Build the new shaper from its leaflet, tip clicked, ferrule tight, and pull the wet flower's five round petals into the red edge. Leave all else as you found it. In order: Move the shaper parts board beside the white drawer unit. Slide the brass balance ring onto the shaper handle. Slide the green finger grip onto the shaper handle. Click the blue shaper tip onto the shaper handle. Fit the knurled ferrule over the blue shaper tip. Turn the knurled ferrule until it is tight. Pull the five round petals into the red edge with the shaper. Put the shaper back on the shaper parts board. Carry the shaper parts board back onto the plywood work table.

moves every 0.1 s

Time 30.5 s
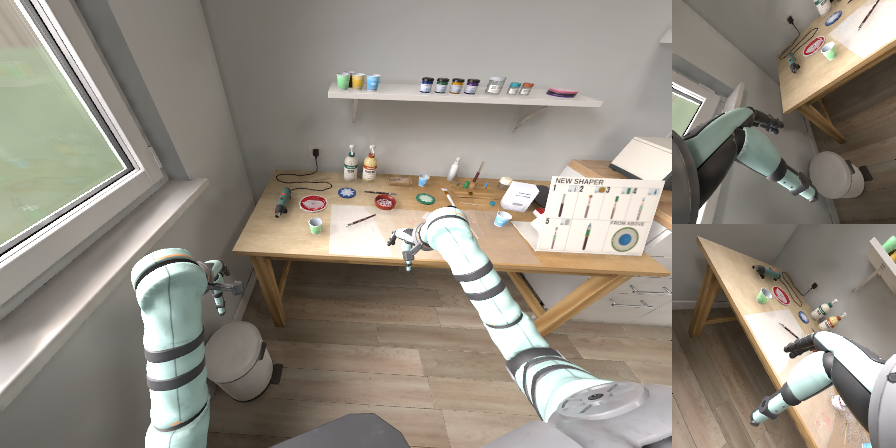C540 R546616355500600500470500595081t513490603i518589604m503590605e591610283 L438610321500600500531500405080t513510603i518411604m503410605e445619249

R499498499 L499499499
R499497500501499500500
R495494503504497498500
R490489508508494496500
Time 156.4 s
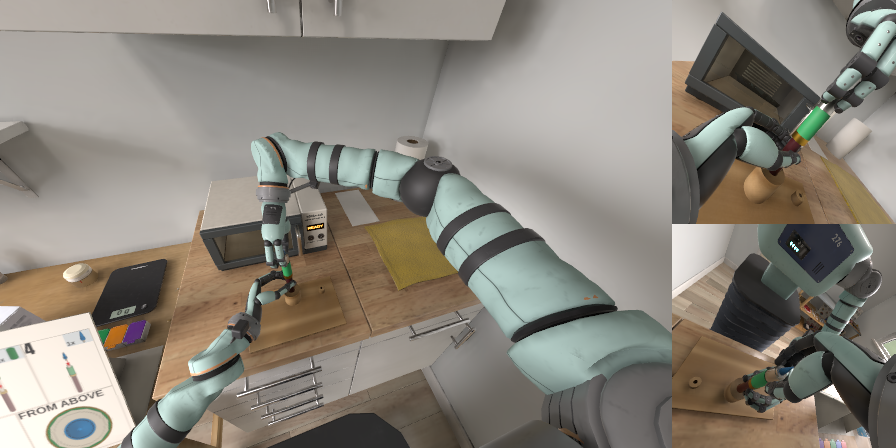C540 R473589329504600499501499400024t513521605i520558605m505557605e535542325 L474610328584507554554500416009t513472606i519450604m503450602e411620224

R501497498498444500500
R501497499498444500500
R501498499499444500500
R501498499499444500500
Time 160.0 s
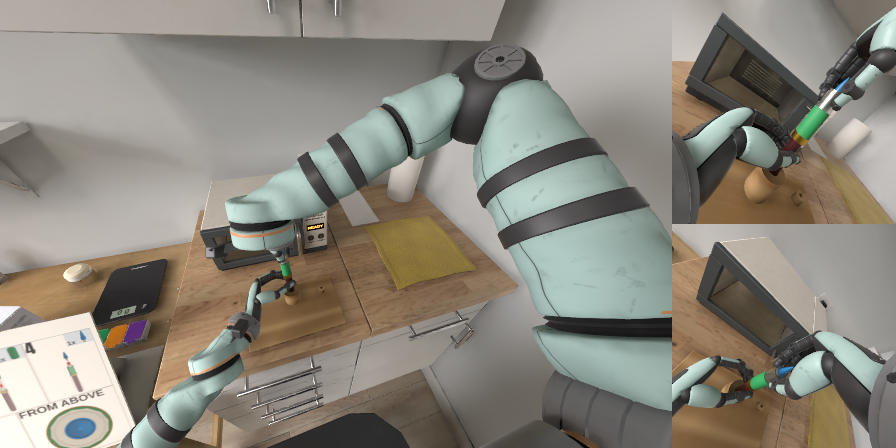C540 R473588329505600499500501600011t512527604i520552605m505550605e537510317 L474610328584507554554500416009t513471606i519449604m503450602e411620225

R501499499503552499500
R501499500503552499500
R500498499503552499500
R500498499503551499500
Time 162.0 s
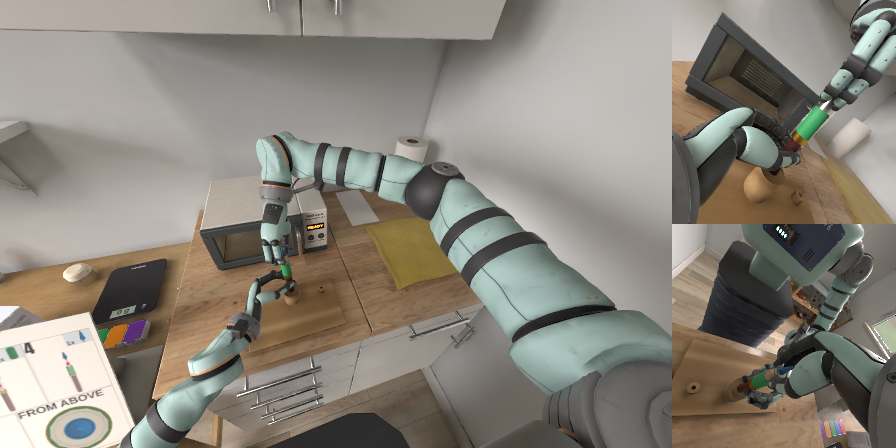C540 R473588329505600500472501404012t513528604i520553605m506551605e542547327 L474609328584507554554500416009t513472606i519450604m503450602e410620224

R501498499501527500500
R501498499501527500500
R501498499501526500500
R501499499501526500500t503511496i499494498m499495497
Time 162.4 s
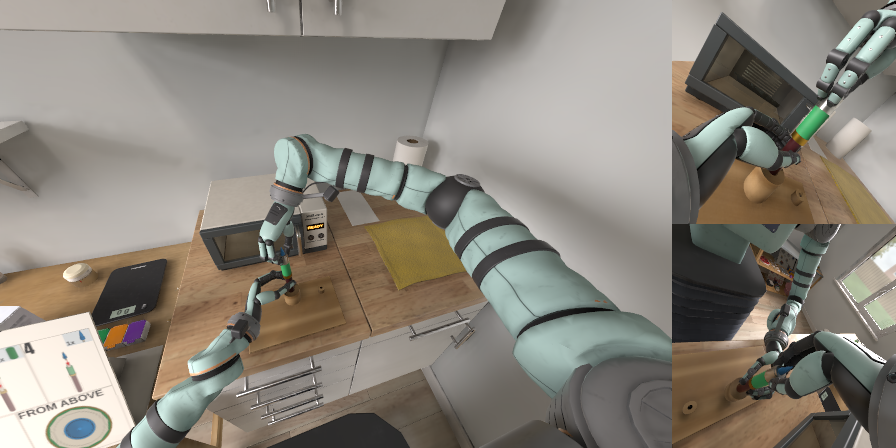C540 R473588329506600500437503423011t511528604i520552605m506550605e552552328 L474609328584507554554500416009t513472606i519450604m503450602e410620224

R501499499501526500500t504508498i499496499m500497499
R501498499501522500500
R501498499501517500500t504511496i499494498m500496498
R500499499500510500500t504510497i499494498
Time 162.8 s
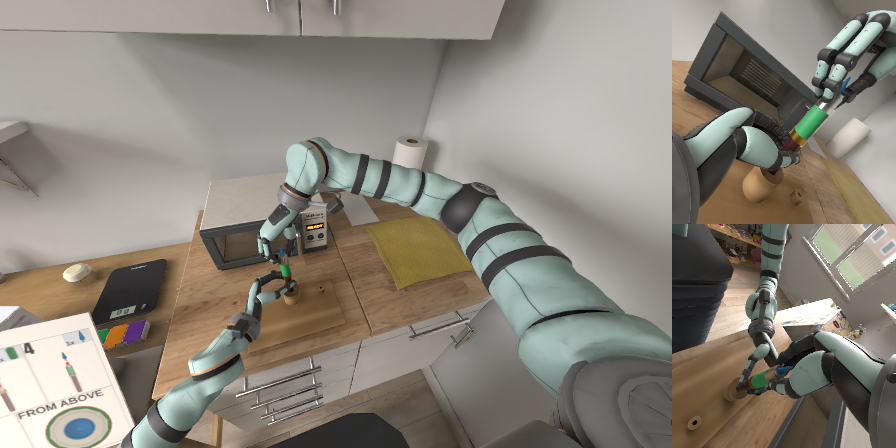C540 R473588329505600499415504448012t512528604i520553605m506551605e558555327 L474609328584507554554500416008t513471606i519450603m503450602e410620224

Rt503509497i499495498
R500498499
Rt504511497i499494498
Rt503509498i499495499m500496499
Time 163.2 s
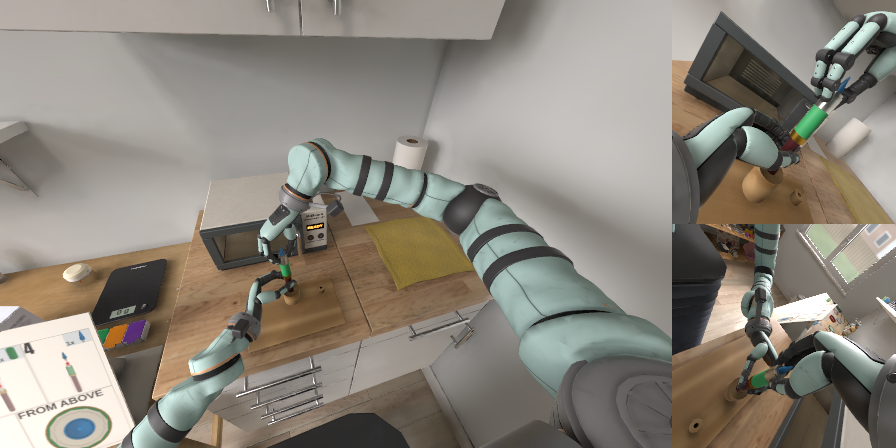C540 R473588329505600499413504450011t512528604i520553605m505550604e559556327 L474609328584507554554500416008t513471606i519451603m503450602e411620225

Rt501503500i500498500m500499500
Rt500499500i500501500m500501500
Rt500498500
Rt500498500i500502500m500502500
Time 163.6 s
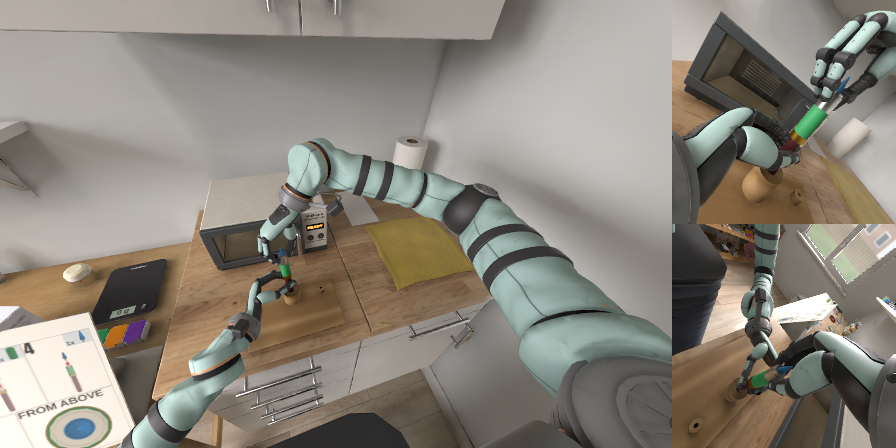C540 R473588329505600499413504450014t512526605i520554605m505552605e559556327 L474609328584507554554500416007t513471605i519451603m503450602e410620225

Rt500497500i500502500m500502500
Rt500494500i500506500m500506500
Rt501491500i500508500m500510500
Rm500510500
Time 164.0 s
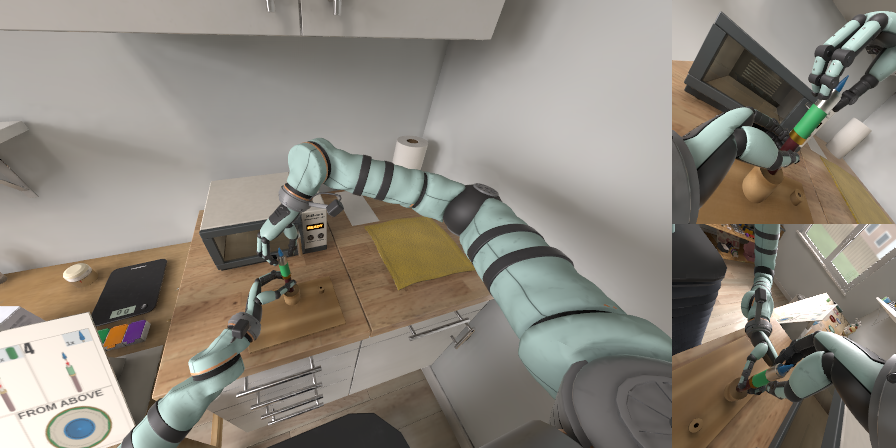C540 R473588329505600499413504450026t512521605i520560605m505558605e559556327 L474609328584507554554500416007t513470605i519451603m503450602e410620225

Ri500502500m500505500
Rm500501500
hold
R500497498
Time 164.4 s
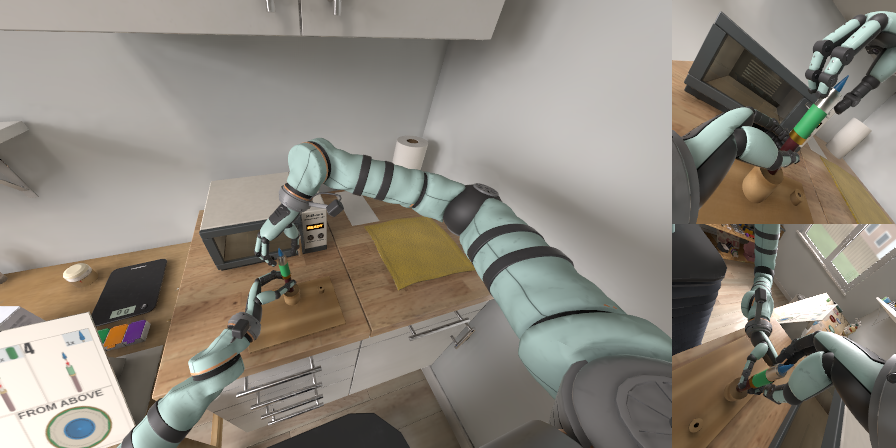C540 R473588329505600499413504450033t513516605i520562605m505563605e559556327 L474609328584507554554500416007t513470605i519451603m503450602e410620225

R499491498
R499482499
R499473499
R501467499501500500500
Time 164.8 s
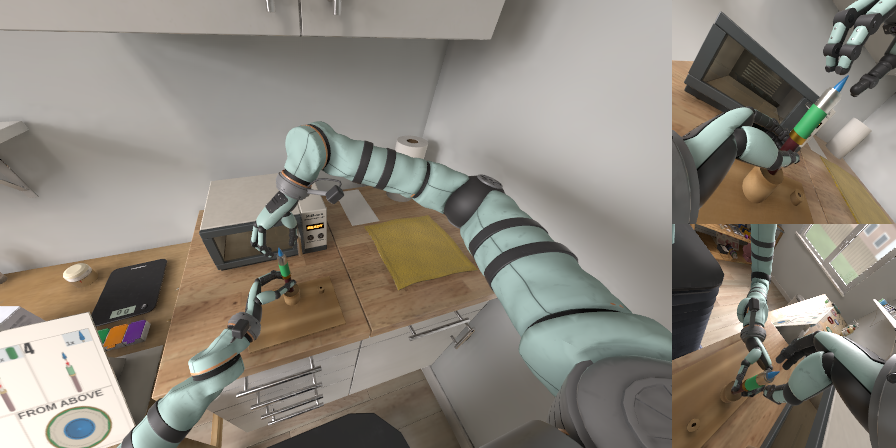C540 R473579329505600499413504450033t513516605i520562605m505563605e558552328 L474609328584507554554500416007t513470605i519451603m503450602e410620224

R513469496
R529473493500500501500e525492497
R544477491500500502500e538497494
R553481490
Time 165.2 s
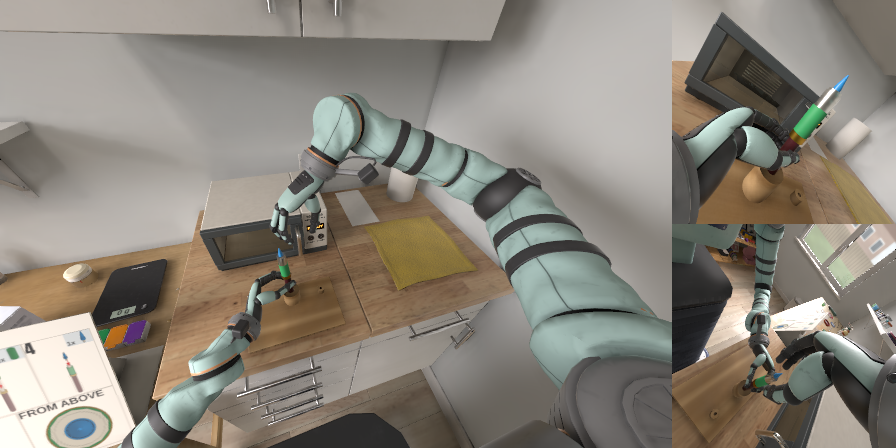C540 R487569326503600500413503450033t513516605i520562605m505563605e569547326 L474610328584507554554500416007t513470605i519451603m503450602e411620224

R557484489500499501500
R556485488500499501500
R550486489
R543487490499500500500
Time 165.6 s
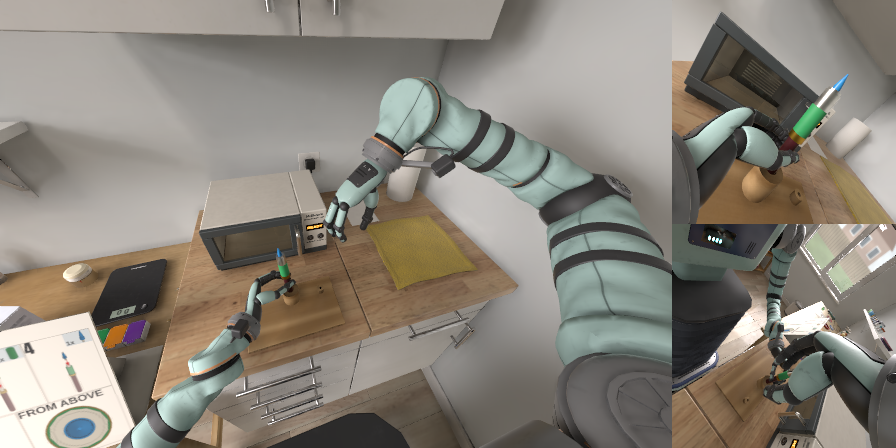C540 R510562322501600501413501450033t513516605i520562605m505563605e591545318 L474609328584507554554500416006t513470605i518451603m503450602e410620225

R536489492
R529492493499500500500
R520494495
R512496497
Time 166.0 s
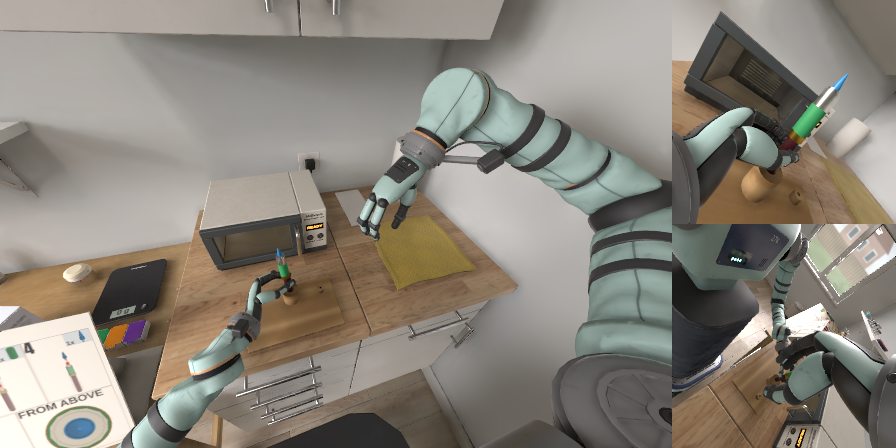C540 R521559320500600500413500450033t513516605i520562605m505563605e602542310 L474609328584507554554500416006t513469605i518451603m503450602e410620225

R505497498
hold
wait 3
R499498498
R498498498
